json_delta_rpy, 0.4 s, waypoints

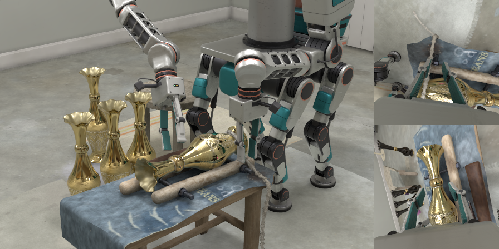R 628 174 416, 34 55 -76, -3 -81 -59, 72. L 463 306 369, 0 0 -100, 100 -4 0, 34. Camera 1667 1411 1152, -61 -69 -39, -75 66 0

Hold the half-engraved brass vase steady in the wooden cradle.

{"right": {"position": {"x": 6.5, "y": 10.1, "z": -10.0}, "rotation": {"roll": 0.0, "pitch": -0.4, "yaw": 0.5}}, "left": {"position": {"x": 0.1, "y": -0.1, "z": -6.0}, "rotation": {"roll": 0.1, "pitch": 0.0, "yaw": 1.5}, "grip": 0.09}}
